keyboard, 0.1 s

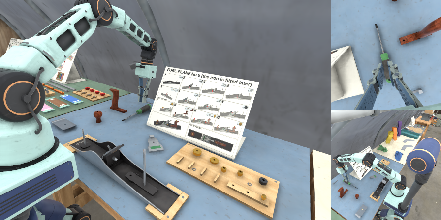R -111 341 910, -11 98 -14, -82 -1 58, 15. Base. Camera 423, 2 41 91, 100 -4 0

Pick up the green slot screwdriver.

-
